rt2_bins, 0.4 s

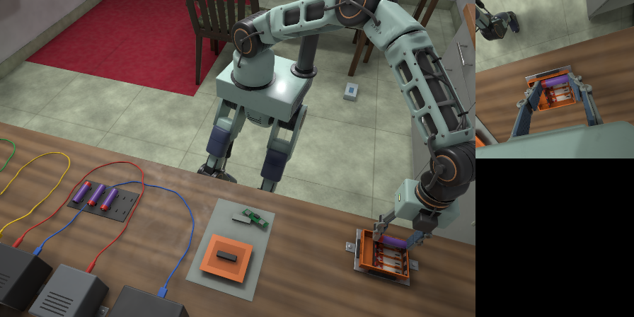R 351 541 900, 0 1 -100, -20 98 1, 64. Base. Camera 807 365 1582, -55 -30 -78, -48 88 1

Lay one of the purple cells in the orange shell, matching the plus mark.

0 128 128 127 128 128 128 109 128 128 128
